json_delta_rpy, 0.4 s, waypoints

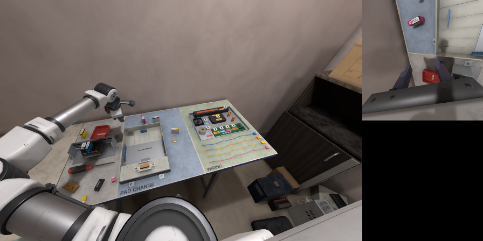R 837 179 145, 43 7 -90, -89 -13 -44, 57. Base. Camera 249 -21 604, 69 -18 -70, -26 -97 0

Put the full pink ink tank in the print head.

{"arm": {"position": {"x": 42.6, "y": -73.4, "z": -10.0}, "rotation": {"roll": -24.4, "pitch": 10.8, "yaw": -4.7}}, "base": {"forward": 0.0, "left": -0.6, "turn_left": 0.0}}
